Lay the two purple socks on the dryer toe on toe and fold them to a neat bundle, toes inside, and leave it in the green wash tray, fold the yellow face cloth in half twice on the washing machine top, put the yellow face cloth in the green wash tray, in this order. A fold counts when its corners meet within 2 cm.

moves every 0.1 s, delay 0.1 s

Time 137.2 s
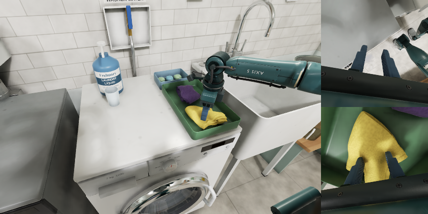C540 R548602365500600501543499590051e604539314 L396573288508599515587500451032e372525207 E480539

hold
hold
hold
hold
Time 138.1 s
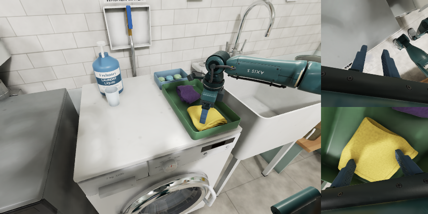C540 R548601365500600500543500590086e604538314 L396573288508599515587500451032e371525207 E480539

R501465499e501486498
R503460498e502487497
R507457497
R514459493
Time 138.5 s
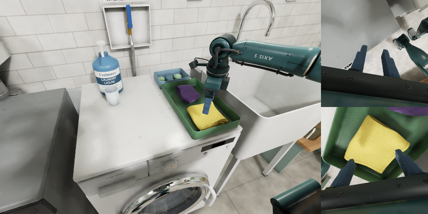C540 R549587364500600500543500590086e604533313 L396573288508599515587500451032e372524207 E480539

R519465490
R519472491
R514482493
R507491496
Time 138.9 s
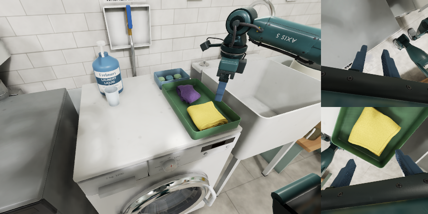C540 R556571361500600500543500590086e609530308 L396573288508599515587500451032e371524207 E480539

hold
hold
hold
hold
R502506500500500500460
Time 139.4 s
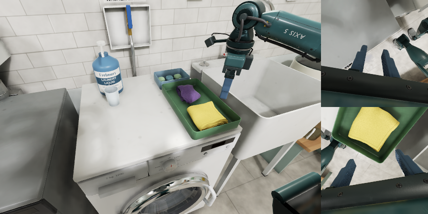C540 R557569359500600500543500590086e610530307 L396573288508599515587500451032e371524207 E480539

R505512499500500500460
R508522497500500500460
R509530496500500500460
R506536497500500500460
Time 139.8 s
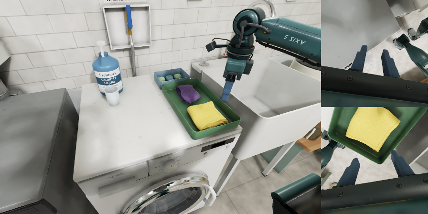C540 R559574359500600500543500590063e612532306 L396573288508599515587500451032e371524207 E480539

R503537499500500500460
R500536500
R500533501
R500528500
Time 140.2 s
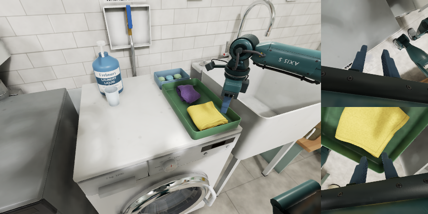C540 R561590358500600500543500590027e614536304 L396573288508599515587500451032e371524207 E480539

R500522500
R500516500
R500512500
R500508500
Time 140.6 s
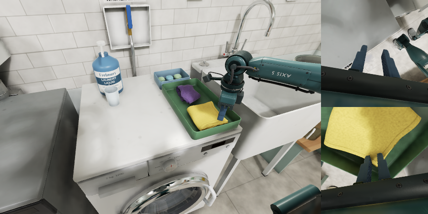C540 R561600358500600500543500590014e613538304 L396573288508599515587500451032e371524207 E480539

R500505500
R500504500
hold
hold
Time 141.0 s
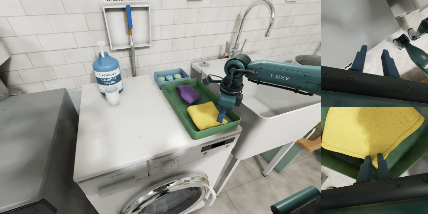C540 R561602358500600500543500590014e613539305 L396573288508599515587500451032e371524207 E480539

hold
R500499500e500496499
R500493500
R500482500
R500471500500500500540
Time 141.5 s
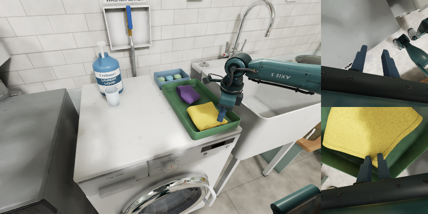C540 R561600358500600500543500590014e613538304 L396573288508599515587500451032e371525207 E480539

R500463500500500500540
R499459500500500500540
R496456501500500500540
R493456503500500500540
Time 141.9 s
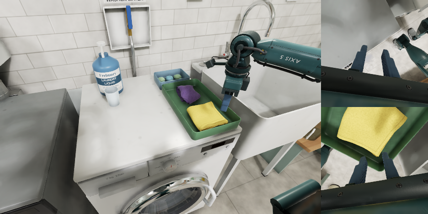C540 R561584358500600500543500590038e613535304 L396573288508599515587500451032e371525207 E480539

R492465503500500500540
R493476502500500500535e493488505
R496487502e495493504
Re498499502
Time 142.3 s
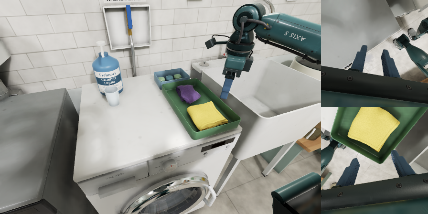C540 R558569359500600501543500590074e610530307 L396573288508599515587500451032e371524207 E480539

hold
hold
hold
hold
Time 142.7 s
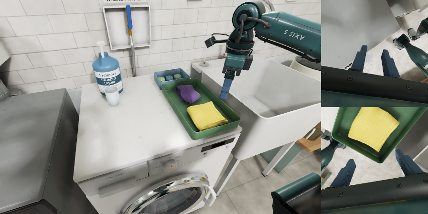C540 R557569360500600500543500590087e610530307 L396573288508599515587500451032e371525207 E480539

hold
hold
hold
hold
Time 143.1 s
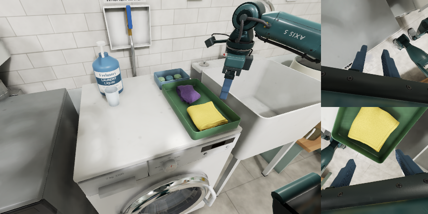C540 R557569360500600500543500590087e610530307 L396573288508599515587500451032e371525207 E480539

hold
hold
hold
hold
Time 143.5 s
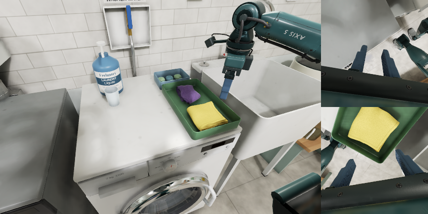C540 R557569360500600500543500590087e610530307 L396573288508599515587500451032e371525207 E480539

done
